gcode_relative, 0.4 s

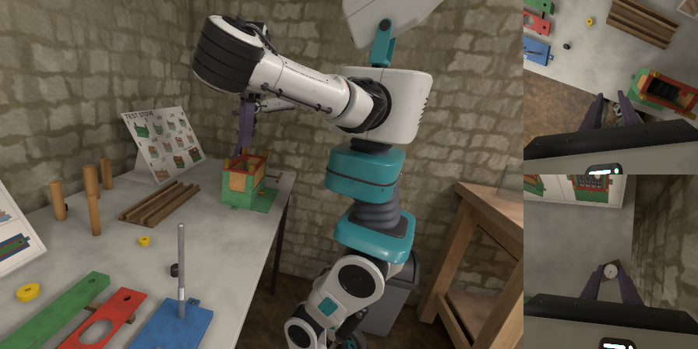R 686 -184 64, 27 7 -96, 27 -96 0, 36. L 320 265 270, 0 0 -100, 76 -65 0, 34. Base. Camera -89 823 430, 49 -80 -34, -83 -55 10

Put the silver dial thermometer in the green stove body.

T1 G91 G1 X0.3 Y-0.1 Z11.8 A0.0 B0.0 C0.0 S0.2
